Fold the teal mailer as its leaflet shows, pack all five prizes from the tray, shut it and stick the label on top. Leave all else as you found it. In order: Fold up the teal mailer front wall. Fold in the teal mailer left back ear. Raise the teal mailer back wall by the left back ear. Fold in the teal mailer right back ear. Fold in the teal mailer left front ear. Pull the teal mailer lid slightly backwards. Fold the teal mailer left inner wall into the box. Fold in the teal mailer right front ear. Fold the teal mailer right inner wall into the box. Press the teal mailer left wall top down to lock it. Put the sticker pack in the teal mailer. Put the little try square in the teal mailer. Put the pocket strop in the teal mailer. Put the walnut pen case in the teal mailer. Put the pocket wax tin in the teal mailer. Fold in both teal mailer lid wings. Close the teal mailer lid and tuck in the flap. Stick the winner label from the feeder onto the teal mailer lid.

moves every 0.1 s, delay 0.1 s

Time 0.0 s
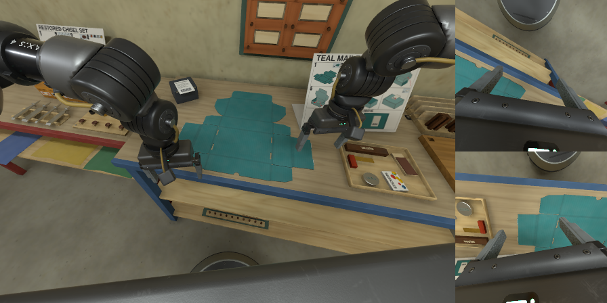C552 R568598329500600500400500491110e624521308 L466604307500600500400500491110e408522315

hold
R500497500 L500497500
R500491500e500491500 L500491500e500491500
R500482500e500482500 L500483500e500483500
R500475499e500477500 L500476500e500476500
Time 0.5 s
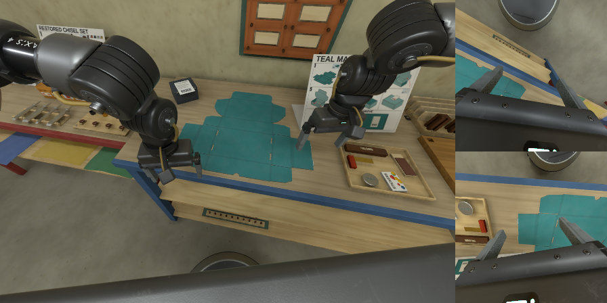C552 R568597329500600500400500491110e624521307 L466604307500600500400500491110e408523315

R500472499e500475499 L500472499e499474499
R500474500e500475499 L500473499e499475499
R500478500e500478500 L500478500e500478500
R500480500e500479501 L500480500e500479500
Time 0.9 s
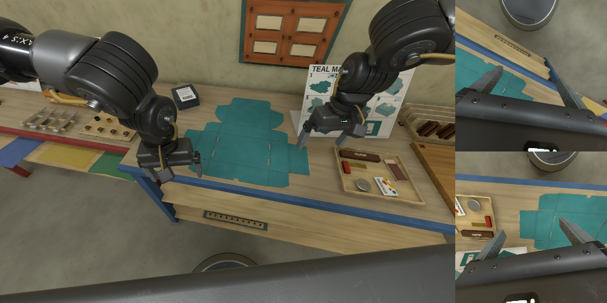C552 R568596329500600500400500491110e624521307 L466602307500600500400500491110e408522315

R500481500e500480501 L500481500e500480501
R500486500e500483502 L500486500e501484502
hold
L500499500
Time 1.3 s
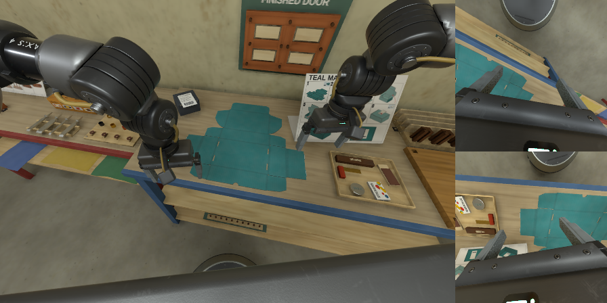C552 R568598329500600500400500491110e624521308 L466605307500600500400500491110e408523315

R500500500
hold
hold
hold
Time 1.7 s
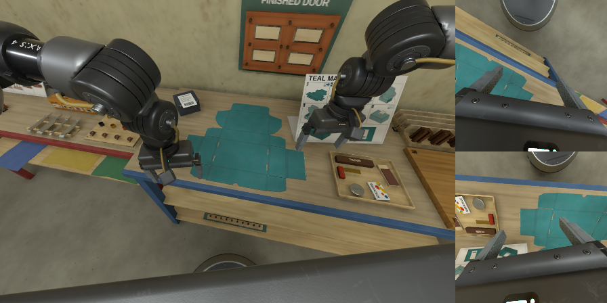C552 R568598329500600500400500491110e624521308 L466604307500600500400500491110e408522315

B502500493
B506500478
B511500460
R503501501 B515499447
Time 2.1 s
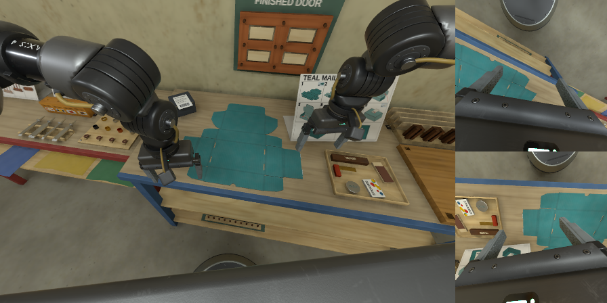C552 R569598329500600500400500491110e623521310 L467604308500600500400500491110e407522314

L503500502 B517499441
B516499446
B513499457
B508500473
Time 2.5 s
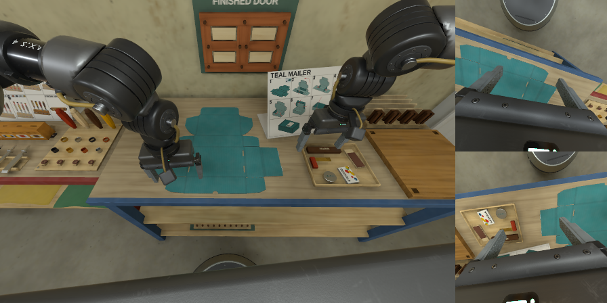C552 R569598329500600500400500491110e622521308 L466604307500600500400500491110e406522312

hold
R497499499 L497500498
hold
hold
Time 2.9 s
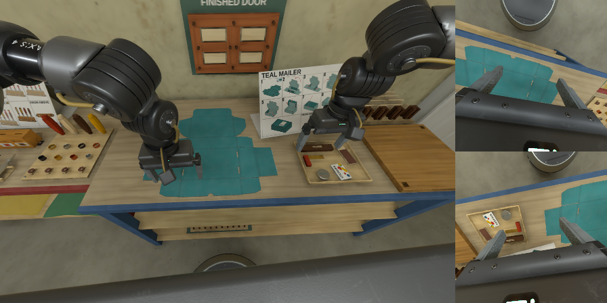C552 R568598329500600500400500491110e624521308 L466604308500600500400500491110e408522315

hold
hold
L500499499
hold
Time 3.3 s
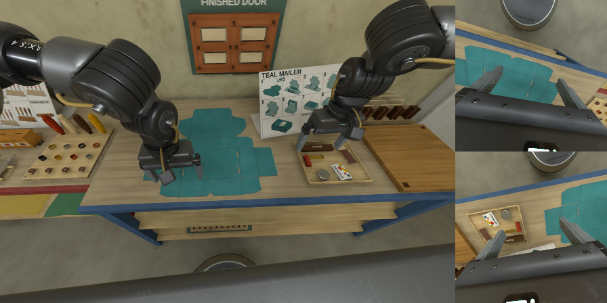C552 R568598329500600500400500491110e624521308 L466605307500600500400500491110e408522315

hold
hold
R488500497500495500460e490490504 L504500510500483498460e500486495
R476500494500490500460e479479508 L507501519499466497460e502472490
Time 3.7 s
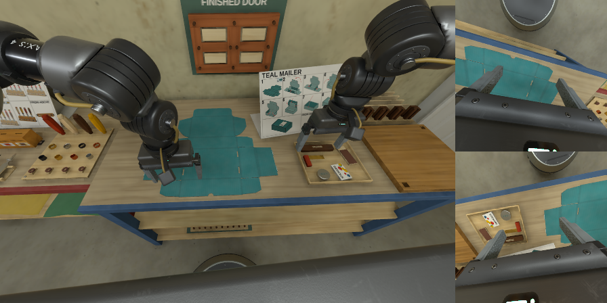C552 R568598329500600500400500491110e624521308 L466604308500600500401500489110e408522315

R469500493500488500460e472474509 L507500524499457496460e502476491
R468501492499488500460e470475508 L507501524499457496460e500494497
R469502492499488500460e471483510 L508502524498457496460e498506502
R470502493500487501460e473490511 L509503525498457495460
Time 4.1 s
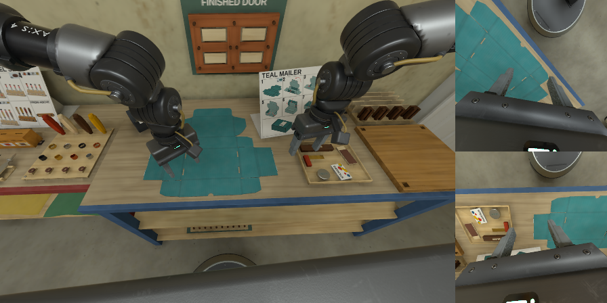C552 R556598326501600499404500474059e614511312 L470605318505600500425504434064e409515313

R471503494500487501460e474496513 L508503524497458496464
R471503493500488501463 L508504523497458496500
R470504492499488500500 L508505523496457496500
R470505492499488500500 L508506524495457495500
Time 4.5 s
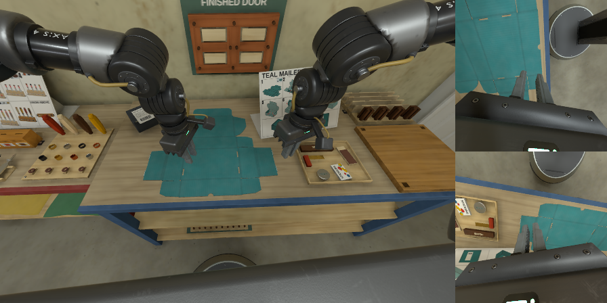C552 R543600323500600500410500457001e602509317 L473607327511599500477503403021e408520314

R470506493500488500500 L508507523495458495500
R470507493500488501500 L508508523494458496500
R471508492500487501500 L508509522493458496500
R472509492499487501500 L508511522493458496500
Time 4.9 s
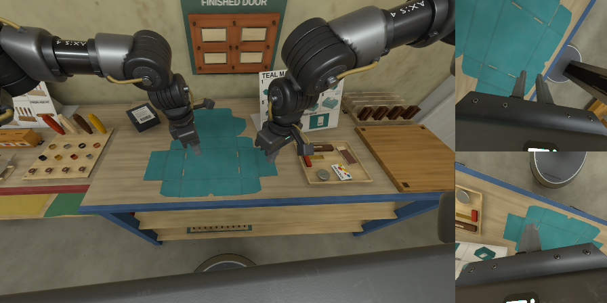C552 R531603320500600499419499442000e589510322 L477610337517598500537493407021e409527316

R472511493499488500500e468504508 L508512521493458496500
R472512494500488500500 L507513520492458496500
R472513493500488501500 L506515519491458495500
R474514493500488501500 L506516518490458495500
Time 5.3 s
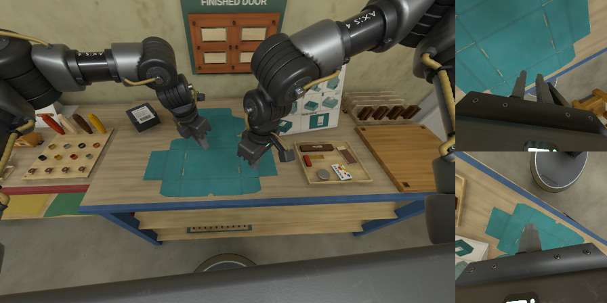C552 R519607317500600498431499428000e576511326 L480615346523597501582481447021e410535319

R475516494500488500500e472517509 L506518516490459496500e503521503
R476518494500487500500 L507519515489459496500e503520503
R477519494500488501500 L505520514489459496500
R478521494500488501500 L505521512488459495500
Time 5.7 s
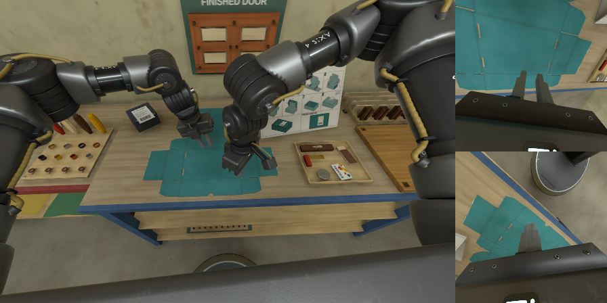C552 R509614315500600498445499417000e564518329 L483622352528596501596472506021e411544320

R480523495500488501500 L504522510487459495500
R482524496500488500500 L503522509487460495500
R485525496500488500500 L503523508486460496500
R487527496500488501500 L503524506485460496500
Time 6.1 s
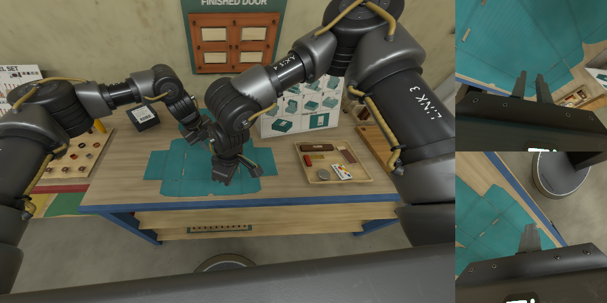C552 R501624313500600498460498408000e553525331 L484631357534594501573473563021e412555321

R489528497499488501500 L503524504485460496500
R491529498499488501500e485519501 L502524503485461495500
R492529498500488501500e487519501 L502524502484461495500
R494529498500488501500 L501524502485464496500
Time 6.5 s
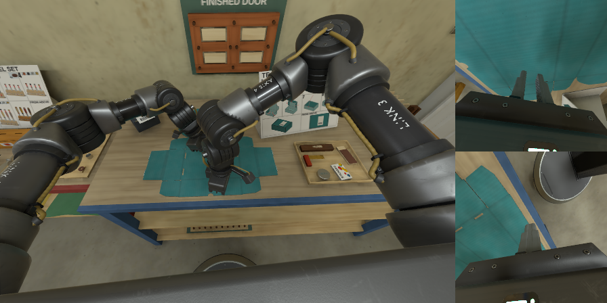C552 R496636312500600496477496403000e546535332 L485642358540592501524488596021e412568319

R496529499500488501500 L501524500490477497500
R499526500500490501500 L501523500496491499500
R500517499500493500500 L500518500
R500508500501496500500 L500511500
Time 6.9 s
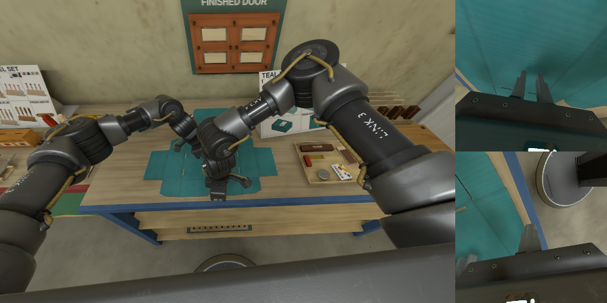C552 R495647312500600496493496400000e543544332 L486652359542591501496501600021e412577317

L499508500
L500508499
R500500500 L500511499
L500514499
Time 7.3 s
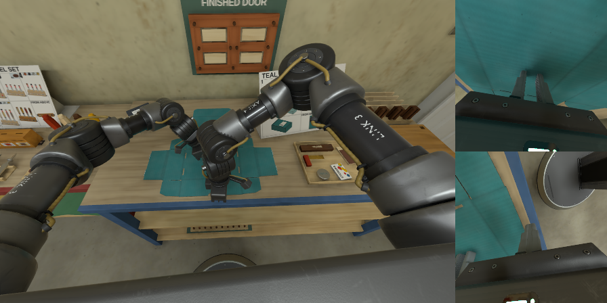C552 R495649312500600497495497400000e542546333 L486653360543590502496499600020e413579318

hold
hold
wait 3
R500501504
hold
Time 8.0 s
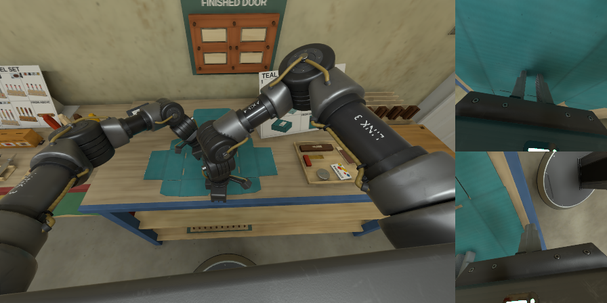C552 R495648312500600497495497400000e542546333 L486653360543590502496500600020e413579318

hold
hold
R500510505
R500519507
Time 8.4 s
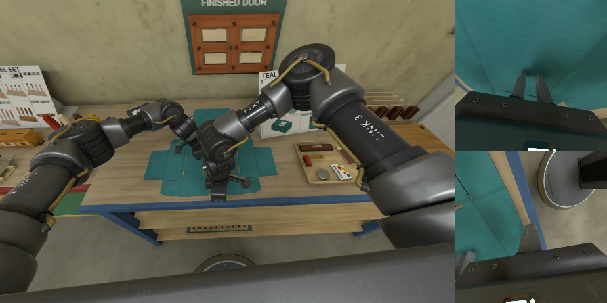C552 R495649313500600497495497400000e542546333 L485653360543590502496500600020e413579318

R500519507499500500500
R500512506
R500505508
R500502510500500501500
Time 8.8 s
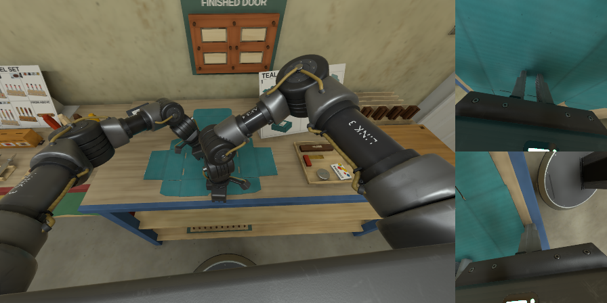C552 R494655314500600496495496400000e542551334 L485653360543590502496500600020e413579318

R500501509500500508500
R500500508501501515500e538504507
R499499508502502519500e547506507
R499498508502502520500
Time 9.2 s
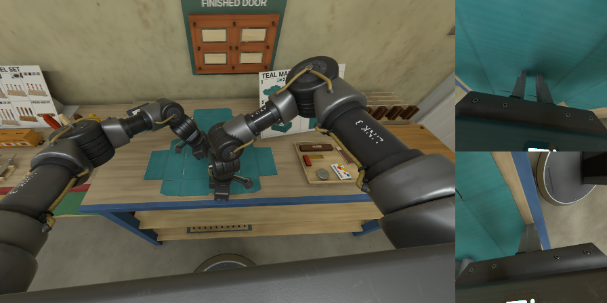C551 R495655316490599496496495400000e551552336 L486653361543590503496499600020e413579318

R499497508503501520500
R499496508504499519500
R499495507507494515500 L500512498
R499496507510490510500 L500510498
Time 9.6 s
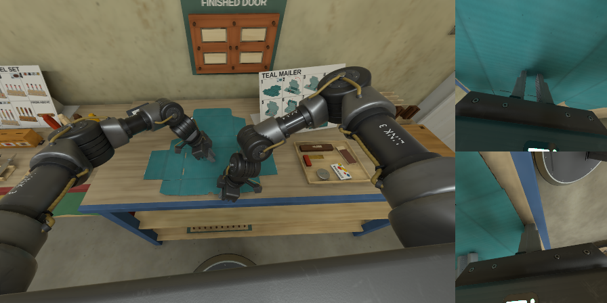C552 R494654316463593498497497400000e571559336 L485653360543590503496499600020e413579318

R499496506514491505500 L500509498
R499494505518495503500 L500508498
R499492505520499502500e494500502 L500507498
R499490506520500502500e489499501
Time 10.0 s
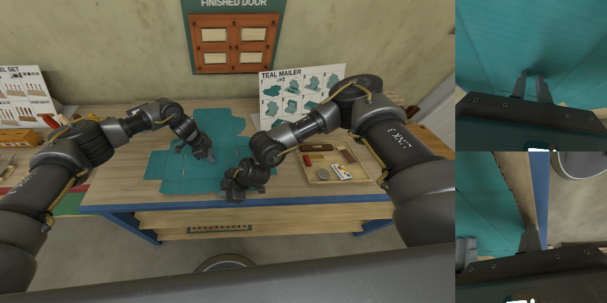C552 R494652316454588509509515402000e577561334 L485653360543590502496499600020e413579317

R499486508519501502500e487496502
R498482512518502502500
R498479517513504501500
R498480522507505499500
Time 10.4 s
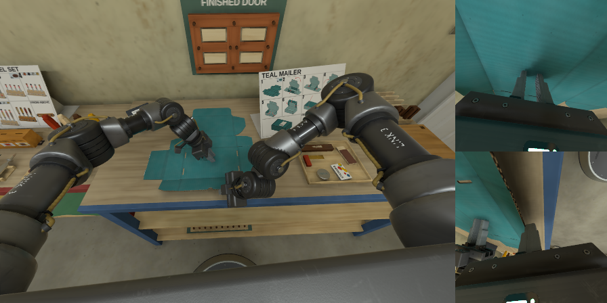C552 R494647318452582532507540409000e572560335 L485653360542590503496499600020e413579317

R498486526498504498500
R499492528489502497500
R500496529484501498500
R500498529482501499500e520487498
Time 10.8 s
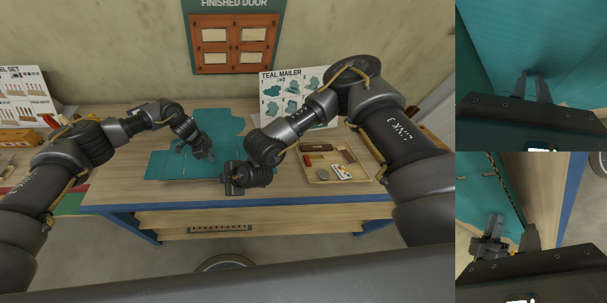C552 R494641327456584533504538408000e571551336 L486653360543590503496499600019e413579318

R499500529481501499500 L500509497
R499501528481500499500 L500510497
R499504526483500499500 L500512497
R500505524487501500500 L500513497
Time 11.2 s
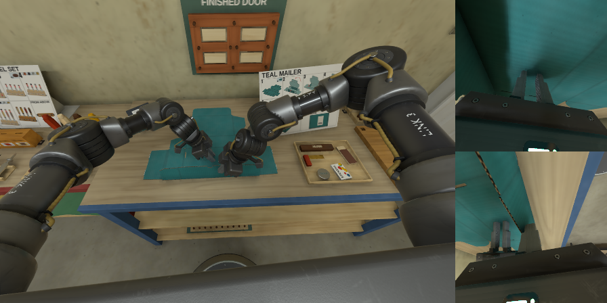C552 R494640337458590509504512401000e577547335 L485653360543590503496499600019e413579318

R500506520493501500500 L500514497
R500507516
R500506513
R500505510
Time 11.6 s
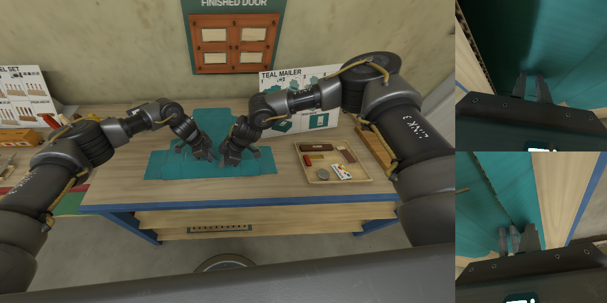C552 R493643344458591498504499400000e576550335 L485653361543590503496499600019e413579318

hold
hold
hold
hold
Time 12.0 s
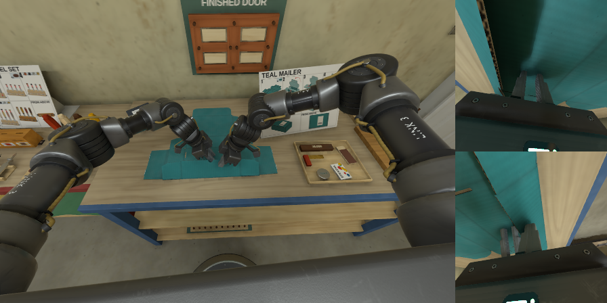C552 R493644345458591498504499400000e576551336 L485653361543590503496499600019e413579318

hold
hold
R501500504
R501493495
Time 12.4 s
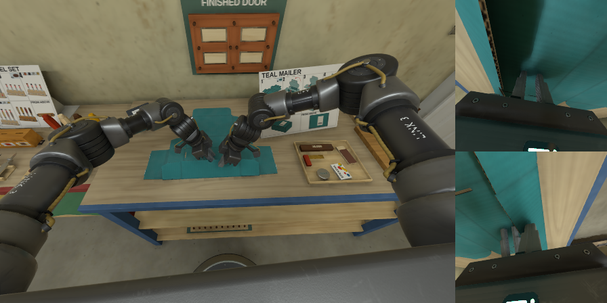C552 R493644345458591498504499400000e576551336 L485653361543590503496499600019e413579318

R502485485
R504478481e506481498
R505474486500500500520e508477498 L500511497499501501481
R503480503e503483498 L500500498
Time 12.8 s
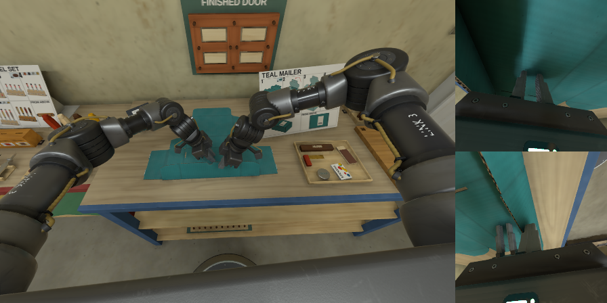C552 R494638339458591499503500400000e578547335 L485653360543590503496499600019e413579318

R499491520e500492500 L498487499499502501500
R497503528e493502501 L487479502502509503500
R493507529 L475478504505518505500
R490513525 L467488504505523506500
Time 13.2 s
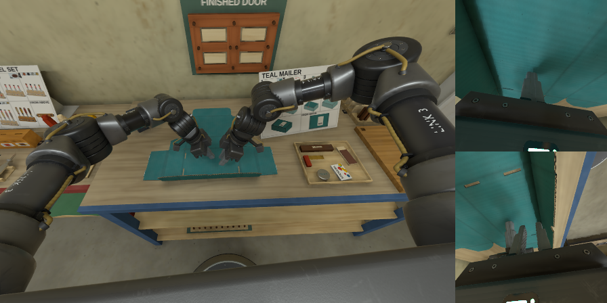C552 R494634344458591498504500400020e578543334 L483649359541591501501499600000e412575317

R485514524 L465492506505525506500
R482517520 L464496506506525507500e496474503
R479519517 L464496506506525507500e496474502
R478519514 L464495505506524507500
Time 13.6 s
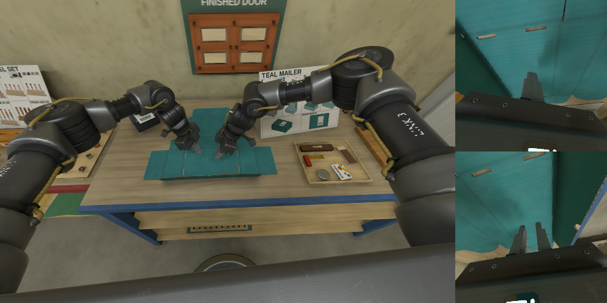C552 R488641355458591498504499400020e567550335 L467645362531595496540491591000e409563319

R480520512 L464495505506524507500
R487521508 L464495506506525507500
R494522504 L464495507506525507500
R499518501 L465495507506525507500
